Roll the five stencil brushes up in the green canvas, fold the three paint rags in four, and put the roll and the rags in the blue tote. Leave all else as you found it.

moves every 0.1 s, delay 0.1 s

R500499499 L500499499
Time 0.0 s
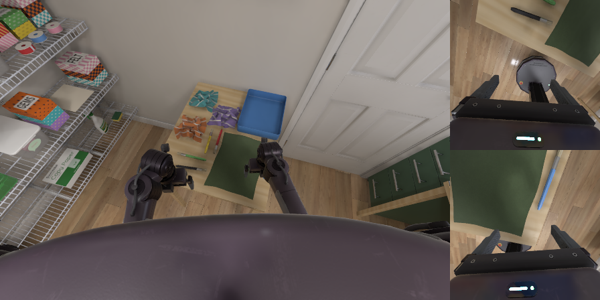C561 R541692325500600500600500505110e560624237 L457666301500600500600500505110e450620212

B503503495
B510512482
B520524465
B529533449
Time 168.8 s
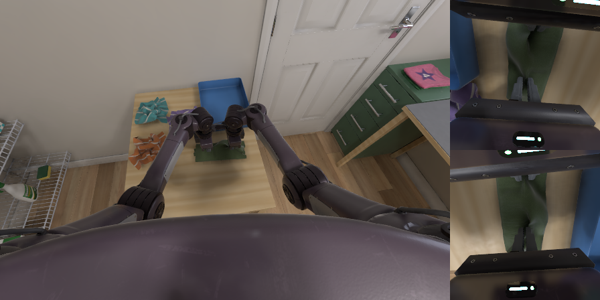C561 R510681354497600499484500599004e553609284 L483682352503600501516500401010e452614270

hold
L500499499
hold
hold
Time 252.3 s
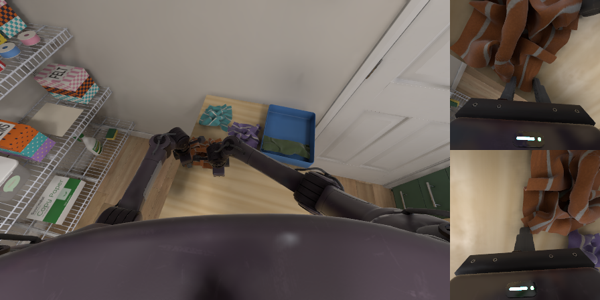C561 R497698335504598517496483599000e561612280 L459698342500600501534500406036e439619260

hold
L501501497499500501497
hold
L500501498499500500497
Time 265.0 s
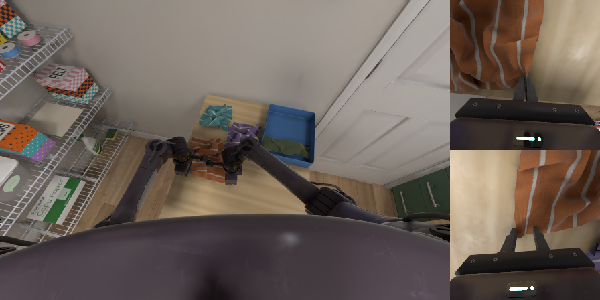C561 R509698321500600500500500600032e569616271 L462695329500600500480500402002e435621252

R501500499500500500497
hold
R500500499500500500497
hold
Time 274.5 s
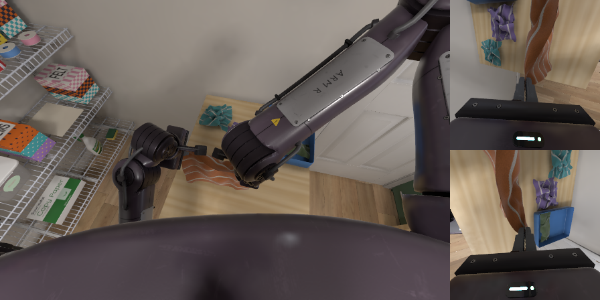C561 R523630309509591541521458588002e567524311 L471630321510591541479542412002e456622221

hold
hold
hold
hold
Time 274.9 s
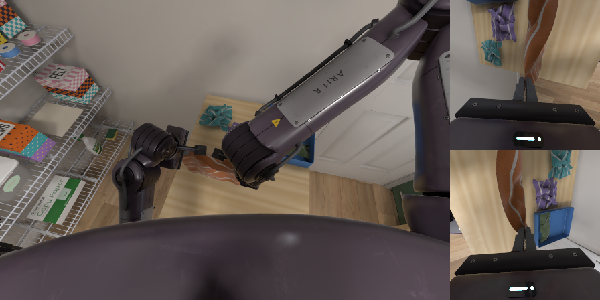C561 R523630309509591541521458588002e567525311 L471630321510591541479542412002e456622220

hold
hold
hold
hold
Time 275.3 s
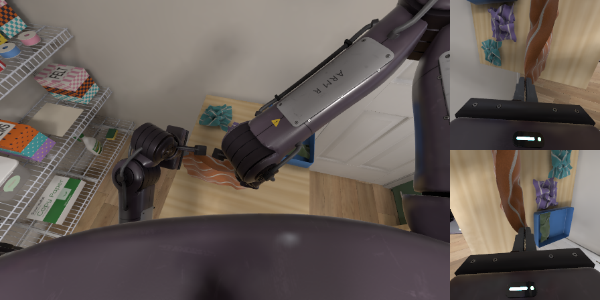C561 R523630309509591541521458588002e567525311 L471630321510591541479542412002e456622220

hold
hold
hold
hold
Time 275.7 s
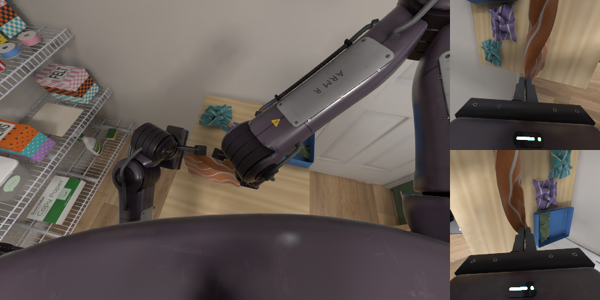C561 R523630309509591541521458588002e567525311 L471630321510591541479542412002e456622220

hold
hold
hold
hold
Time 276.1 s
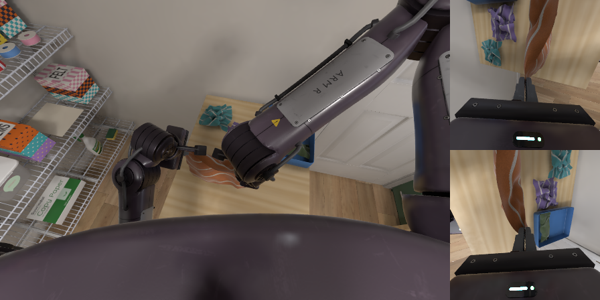C561 R523630309509591541521458588002e567525311 L471630321510591541479542412002e456622220

hold
hold
hold
hold
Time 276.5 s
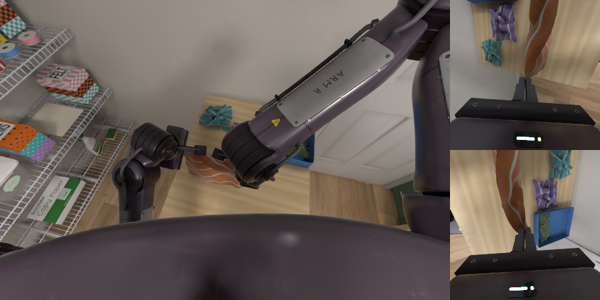C561 R523630309509591541521458588002e567525311 L471630321510591541479542412002e456622220

hold
hold
hold
hold
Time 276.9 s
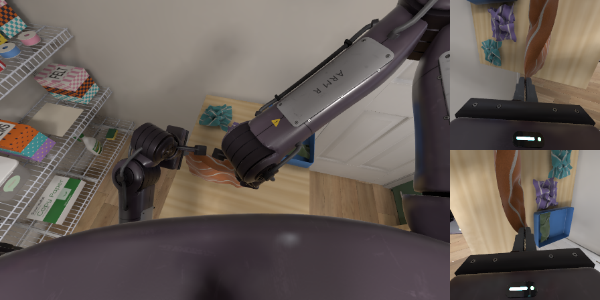C561 R523630309509591541521458588002e567525311 L471630321510591541479542412002e456622220

hold
hold
hold
hold
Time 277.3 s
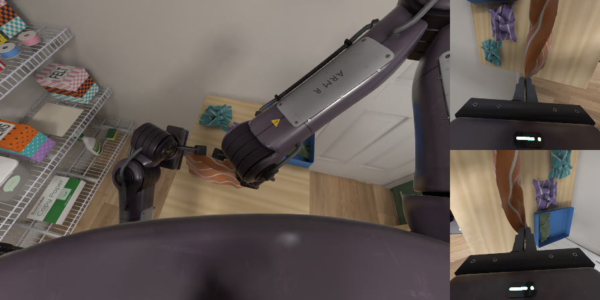C561 R523630309509591541521458588002e567525311 L471630321510591541479542412002e456622220

hold
hold
hold
hold
R501500497e497497499 L499500498
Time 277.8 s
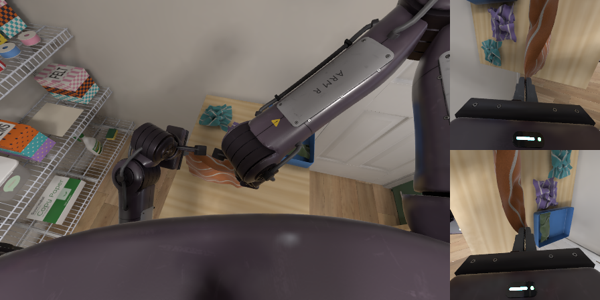C561 R523630309509591541521458588002e567525311 L471630321510591541479542412002e456622220

R502502495e494494498 L497502496
R502503493e492494498 L495503495
R503505492e492497499 L494505494
R504506492e494501501 L494506494
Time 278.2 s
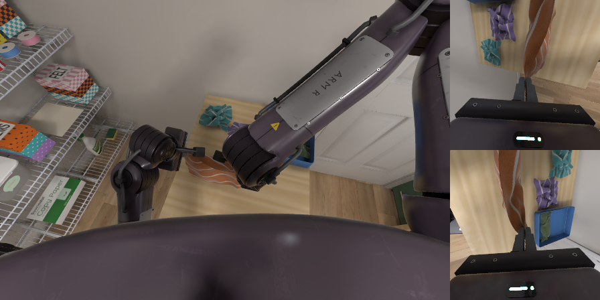C561 R524631307509591541521458588002e563522310 L470631320510591541479542412002e456621218

R503507493e495505502 L495507496
R502508497 L497509499
R502509501 L499510502
R502511506 L501510505
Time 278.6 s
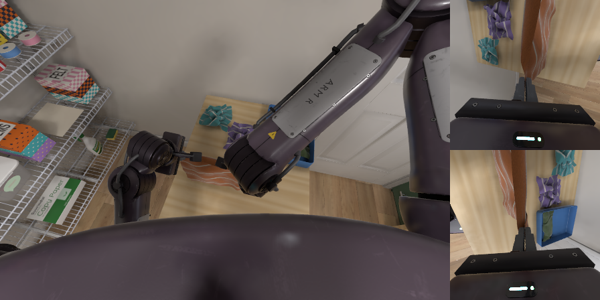C561 R525635305509591541521458588002e562525312 L468635319510591541479542412002e455621216

R503512509 L502511509
R503512511 L503512511
R504513512e512513502 L504513511
R504514513499500500500e517515502 L504513513500500500500
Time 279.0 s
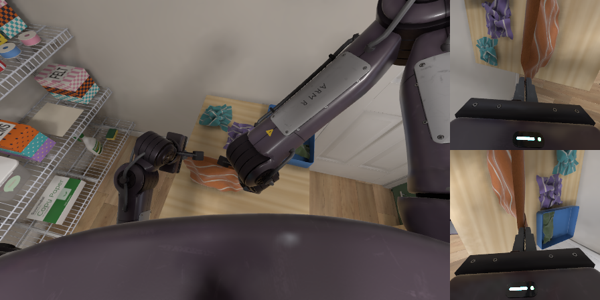C561 R527641311509591541521458588002e566529312 L469641324510591541479542412002e451622219

R504514514498500500500e517511501 L504514515499500501500
R504514516498500501500 L504514517498500501500
R505515518498500501500e520514499 L504515517497500501500
R505515518497500501500e525519498 L505515518497500500500
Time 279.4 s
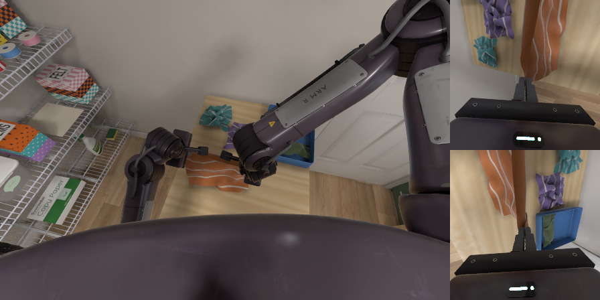C561 R528647317509592539521460589002e574535313 L470647331509592538479539411002e448623227

R505515518497500501500e525521497 L505515518497500501500
R505514517497500501500e523521496 L504514517498499501500
R504514516497500501500e519520496 L503514516498499501500
R504514515498500501500e513516497 L504514516498500500500
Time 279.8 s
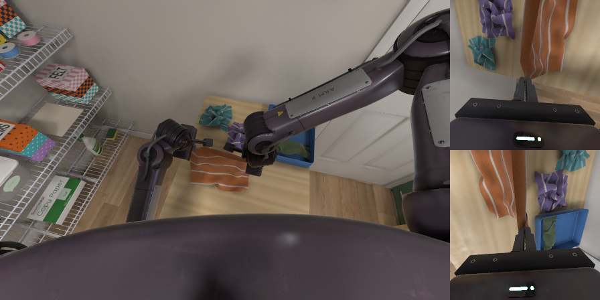C561 R530654325508594534522465591002e583543311 L472654338508594534479535409002e447624236

R504515516498500500500e509517497 L504515517498500500500
R504516518498500500500e509518497 L504516517497500501500e499497524
R505516518497500501500e507514498 L504516518497500501500
R505516517497500501500 L504515518498500501500e499494523
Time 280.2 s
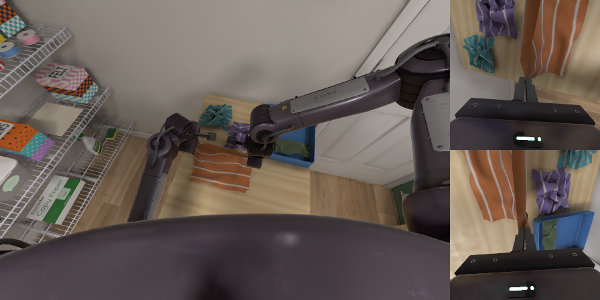C561 R532661333507595530522469593002e587550310 L474661347507595530478530407002e447623246

R504515516498500500500 L504515516498500501500e499494522
R503512514498500500500 L503512514498500500500e500493521
R503511511 L502511511
R502507509499500501500 L501507508499500500500
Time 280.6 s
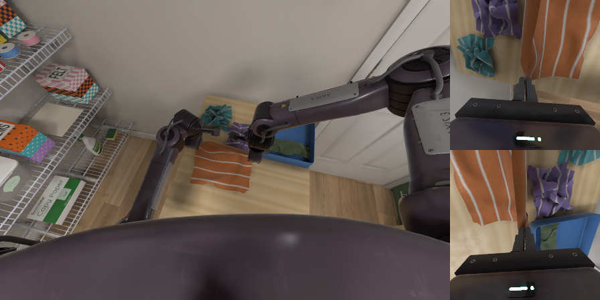C561 R534668341506596526522473594002e585553310 L476668354506596526478527406002e447621254

R501504504 L501505504
R501501501
L500500499
hold
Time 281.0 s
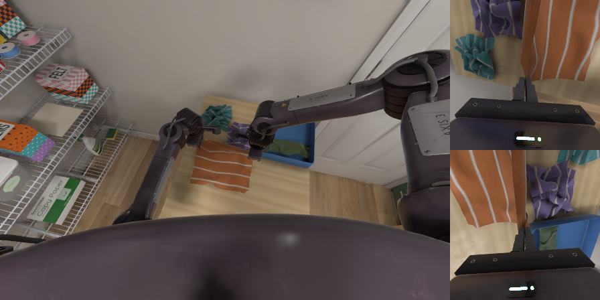C561 R534670342505597525522474594002e585554310 L476670356506596526478526406002e447620255

L499499499
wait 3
L499499499
hold
R500500499
hold
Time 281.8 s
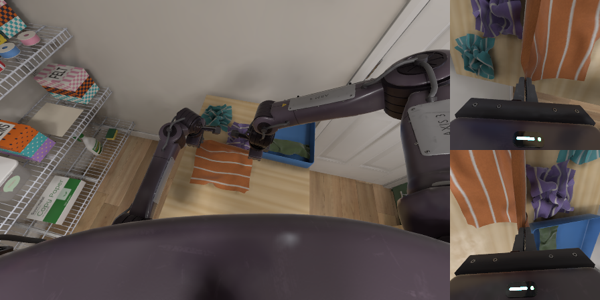C561 R534670342505597526522474594002e585554310 L476670356506596526478526406002e447620256

hold
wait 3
R499501497499499499500 L499501496499500500500
R499504496 L498504493498499500500
R498507493498498500500e500510499 L496507489498498501500
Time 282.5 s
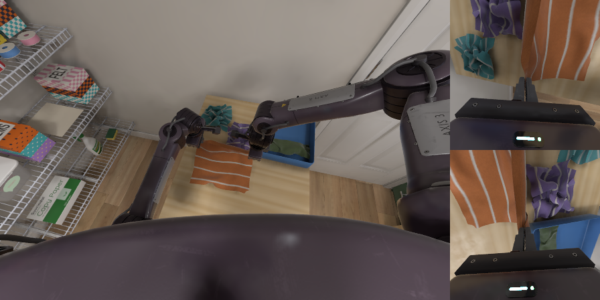C561 R534670342506597525521475594002e585554310 L476670355506597524478525406002e447621255

R497509491496498501500e501513498 L495509486497497501500
R498510489496498501500e503514497 L496510484496498500500
R497510487497499500500 L496511483496499500500
R496512482496500500500 L495511482497500501500
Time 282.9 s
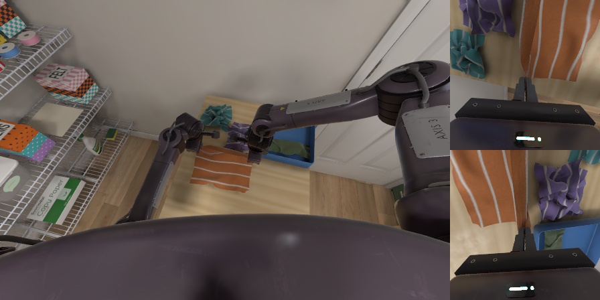C561 R533675338504598520519479596002e586560309 L475675349505598520481520404002e447622251

R495512480496500501500 L494511480496500502500
R495512479496500501500 L494512479496500501500
R495512478496500501500 L495513479496500501500
R495513479496500501500 L495514480496500501500
